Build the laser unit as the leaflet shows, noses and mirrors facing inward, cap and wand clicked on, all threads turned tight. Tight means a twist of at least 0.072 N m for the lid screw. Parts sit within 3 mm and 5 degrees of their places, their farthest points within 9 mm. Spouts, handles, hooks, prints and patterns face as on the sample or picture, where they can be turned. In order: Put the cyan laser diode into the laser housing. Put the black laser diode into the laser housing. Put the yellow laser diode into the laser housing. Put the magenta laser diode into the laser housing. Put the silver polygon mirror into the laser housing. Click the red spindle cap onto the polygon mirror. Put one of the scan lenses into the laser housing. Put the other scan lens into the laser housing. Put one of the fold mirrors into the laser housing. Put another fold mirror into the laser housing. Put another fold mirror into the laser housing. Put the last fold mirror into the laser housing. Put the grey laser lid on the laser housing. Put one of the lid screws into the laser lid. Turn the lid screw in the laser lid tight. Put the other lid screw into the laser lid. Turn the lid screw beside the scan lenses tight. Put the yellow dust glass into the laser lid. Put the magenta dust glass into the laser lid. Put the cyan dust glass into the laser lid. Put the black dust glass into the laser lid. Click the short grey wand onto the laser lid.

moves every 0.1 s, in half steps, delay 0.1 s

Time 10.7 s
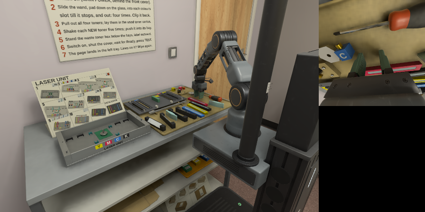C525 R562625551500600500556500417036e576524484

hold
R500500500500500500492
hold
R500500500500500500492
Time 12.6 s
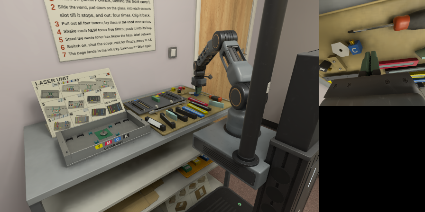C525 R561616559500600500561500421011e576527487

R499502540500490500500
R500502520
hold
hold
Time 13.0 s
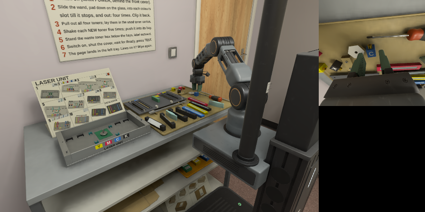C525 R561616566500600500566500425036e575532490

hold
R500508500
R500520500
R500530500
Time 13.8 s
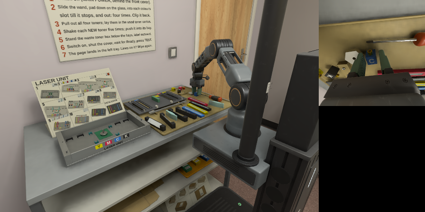C525 R561623566500600500566500425036e575535492

R500500500500500500492
R500500500
hold
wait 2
R500500500500500500492
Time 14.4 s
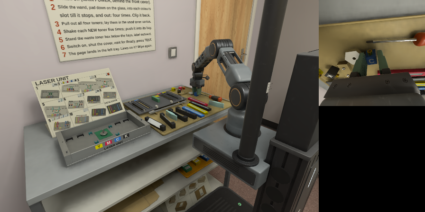C525 R561623566500600500566500425028e575535492

hold
R500500500500500500492
hold
R500500500500500500492
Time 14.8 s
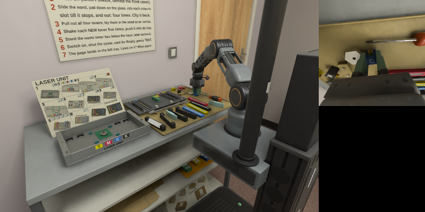C525 R561623566500600500566500425023e575535492

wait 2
R500490500
R498478500
R492460494500498500500
R480450484500494500500
R459456465500488500500
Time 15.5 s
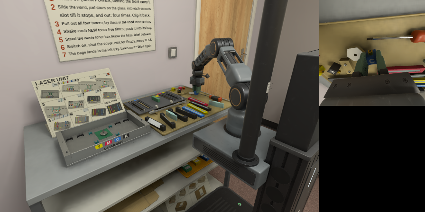C525 R560617565500600501567500425023e575530489

R439472447500482500500
R425486437500478500500
R419494431498476500500
R417498429498476500500
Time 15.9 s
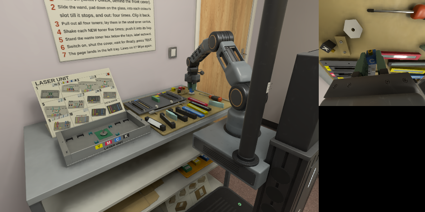C525 R546611553500600501576500436023e568522480

R417496427500476500500
R419496425500476500500
R421496425500476502500
R423498425498474502500
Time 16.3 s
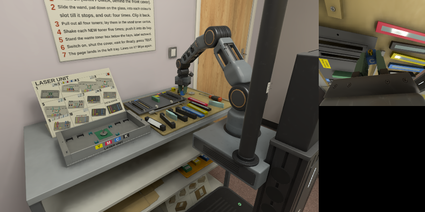C525 R528611537500600501587500451023e562517472

R423496423498474500500
R423496421500476500500
R425496421500476500500
R425498419498476500500
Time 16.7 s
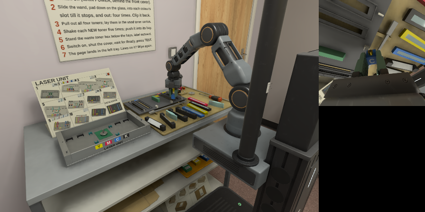C525 R511610520500600501595500468023e555514463

R425496419498476500500
R429496419500476502500
R431496417500476502500
R431498417500476500500
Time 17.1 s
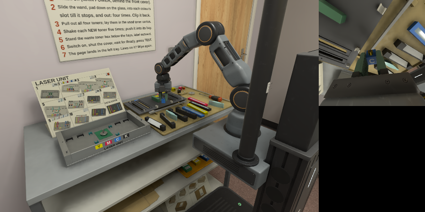C525 R495609502500600501599500486023e549514456

R431498417500474500500
R433498415498474500500
R433496413498476500500
R435496413500476500500
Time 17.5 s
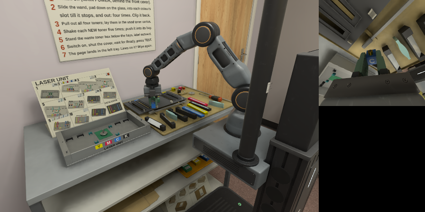C525 R480609483500600500600500506023e543515448

R435496411500476502500
R437498409498476502500
R439498411498474500500
R441496411500474500500
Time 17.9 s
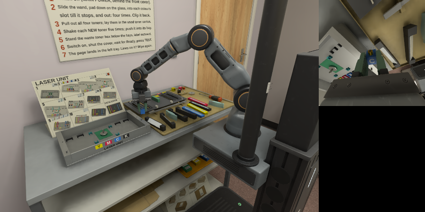C525 R466608463500600500597500524023e536518441

R441496409500476500500
R443498407500476500500
R445498407500476502500
R445496405498476502500
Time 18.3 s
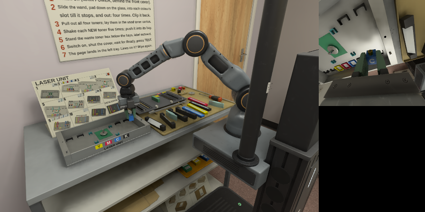C525 R453608443500600501591500542023e529524432

R447496409498476500500
R455498421500480500500
R467498440500484500500
R479498464
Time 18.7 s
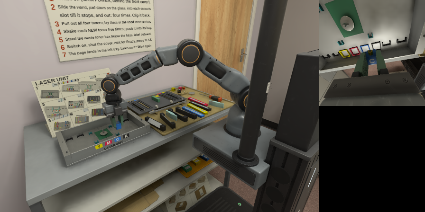C525 R443607424500600501583500556023e522531425

R490500486500496502500
R498500498
hold
hold
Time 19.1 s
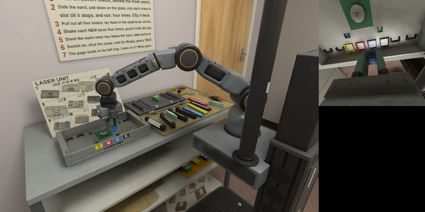C525 R441607421499600501581500559023e522532424

hold
R500504500
R502512502
R502528502
R500540502
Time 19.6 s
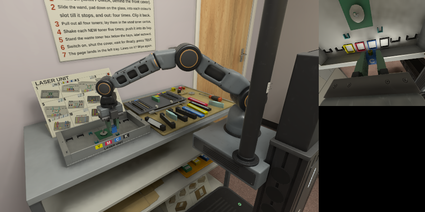C525 R441609421499600501581500559023e521533424

R500544500
R500544500
R500534500
R500524500
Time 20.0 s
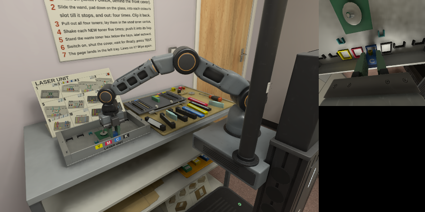C525 R441618421499600501581500559023e519537424

R502514500
R500506500
R500502500
hold
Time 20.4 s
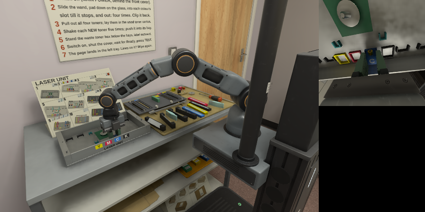C525 R441621421499600500581500559023e519537424

hold
R500500500498500500510
R500500500498500500509
R500500500500500500500
hold
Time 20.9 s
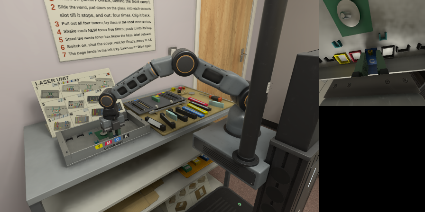C525 R441621421499600500581501559023e519537424

hold
hold
hold
hold
R500484500
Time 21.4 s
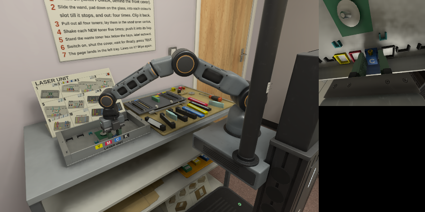C525 R441621421499600500581501559032e519537424

R502466502
R506446512500496500500
R514436526502490498500
R527450550502480498500
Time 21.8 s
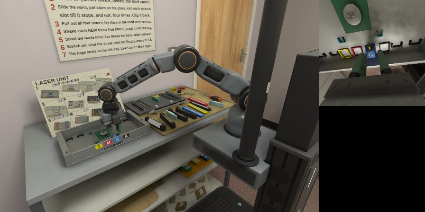C525 R442610424500600501579500562032e522532425

R541474573502470500500
R549490591502464498500
R553496597504460498500
R556498599504460498500
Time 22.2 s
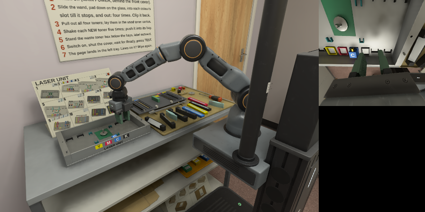C525 R452607442500600502560498580032e529523433

R556498599504460498500
R555500597504460496500
R555500597504460496500
R554498599504460496500
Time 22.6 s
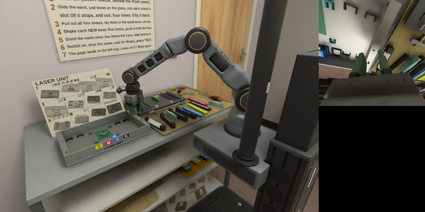C525 R464607464500600505533495594032e536518441

R554498599504460496500
R553500597504460496500
R556500599504460496500
R553500597504460496500
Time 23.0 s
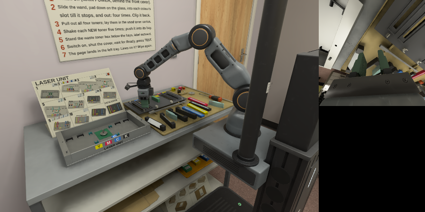C525 R476607486501600508504492600032e542516449

R553500597504460496500
R555500597504460494500
R555498597504460494500
R554498599504460494500
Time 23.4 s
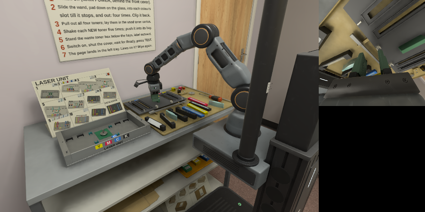C525 R488607507502599511473490596032e546516457

R554498599504460494500
R556500599502460494500
R556500599502460494500
R553500597504462494500
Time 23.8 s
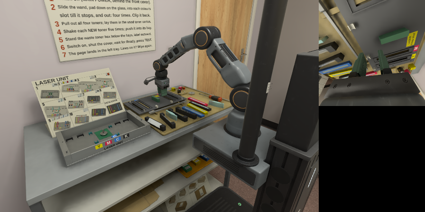C525 R500606529502599513445490583032e550520467

R553500597504462494500
R553500597504460492500
R553500597504460492500
R553500597504460492500
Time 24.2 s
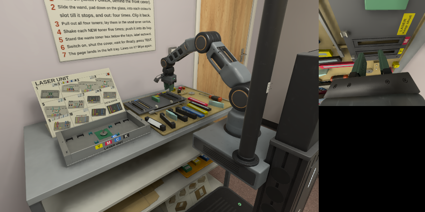C525 R512606551503599516423492563032e554526477

R554500599502460492500
R554500599502460492500
R553502597504462492500
R549510589504464494500
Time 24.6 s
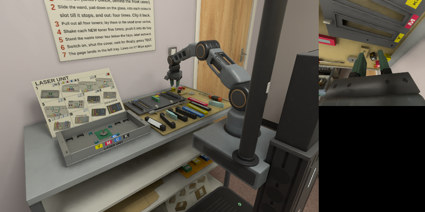C525 R524606572504598519408496538032e557539489

R541522577502470494500
R527536552502480496500
R514542526502488498500
R504530510
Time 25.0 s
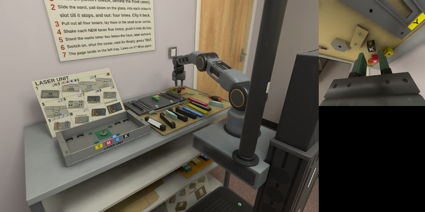C525 R530613584504598520402499522032e560553496

R500516504
hold
hold
R500500500
hold
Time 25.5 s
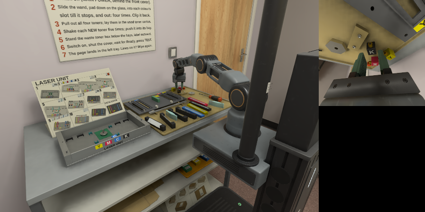C525 R530615585504598521402499521032e560555496

R500502500
R500510498
R500520498500502500500
R498528500
R498532500
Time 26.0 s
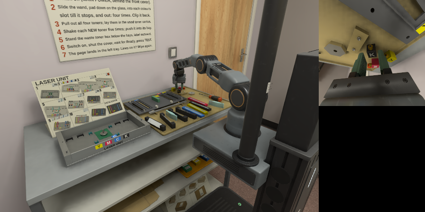C525 R530619584504598520403499522032e559556497

R500522500
hold
hold
R500498500500500500492
hold
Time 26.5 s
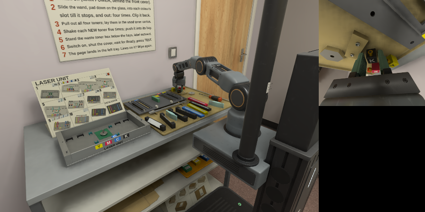C525 R530622584504598521403499522032e559557497

hold
R500500500500500500492
R500500500500500500492
hold
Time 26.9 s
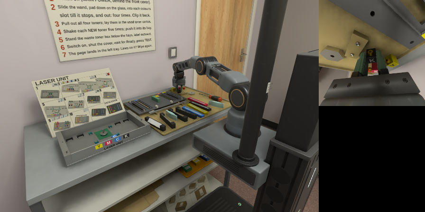C525 R530622584504598521403499522023e559557497

R500500500500500500492
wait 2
R500492500
R500478500
R500450500
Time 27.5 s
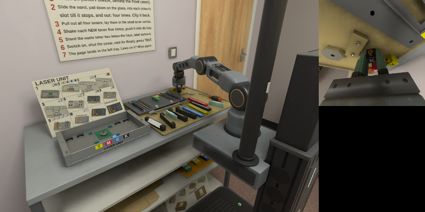C525 R530620584504598521403499522023e559556497

R498428496500502500500
R492422484500508500500
R483432466498514498500
R469456440498524498500
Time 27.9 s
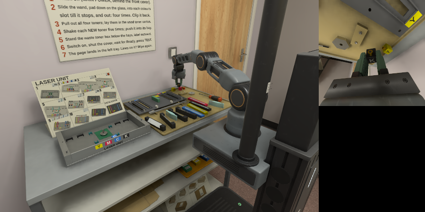C525 R528605581505598520404499528023e559547493

R457480419500534500500
R453494407500538500500
R450498401500540500500
R451500403500542500500
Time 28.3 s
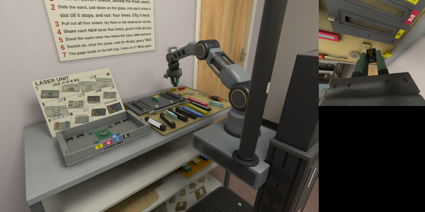C525 R519602561510598518415499553023e555531482

R449500403498542500500
R449500403498542500500
R451500403498542500500
R451498403500542500500
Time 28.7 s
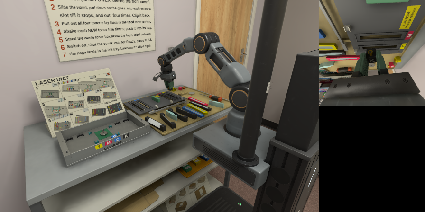C525 R507602540516598514436500577023e550524472

R451500403500542500500
R448500401498542500500
R449500403498540500500
R449500403500542500500
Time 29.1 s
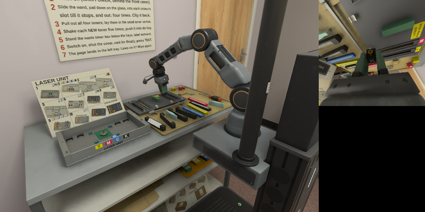C525 R496602518519598508463500593023e546520463

R449500403500542500500
R446500401498542500500
R449498403498542502500
R449500405500542502500
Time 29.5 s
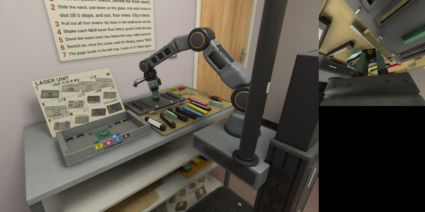C525 R485602496521598502494500600023e541519455

R449500403500542500500
R446500401500540500500
R447500403498540502500
R449500403498542502500
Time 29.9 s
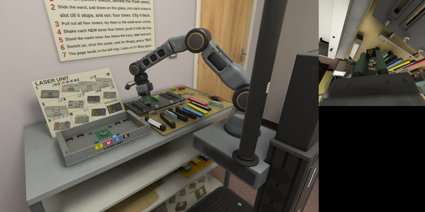C525 R474602475520598495525500597023e536520447

R449500405500542500500
R447500403500542500500
R446500401500542500500
R449500403498542502500
